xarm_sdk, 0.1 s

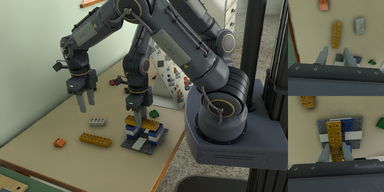R 332 88 95, 0 0 -100, -29 -96 0, 30. L 519 114 168, 0 0 -100, -24 -97 0, 41. Base. Camera 141 846 639, 20 -85 -49, -98 -18 -7
right.set_servo_cartesian([332.1, 87.9, 94.5, -179.8, 0.1, -16.8])
right.set_gripper_position(235)
left.set_servo_cartesian([518.5, 113.9, 168.4, 179.9, -0.1, -13.7])
left.set_gripper_position(320)
base.move(0.0, 0.0, 0.0)

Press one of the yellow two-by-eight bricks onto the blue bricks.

right.set_servo_cartesian([332.3, 87.5, 93.6, -179.8, 0.1, -16.8])
right.set_gripper_position(0)
left.set_servo_cartesian([518.9, 113.1, 168.6, 179.9, 0.0, -13.7])
base.move(0.1, 0.1, 0.0)
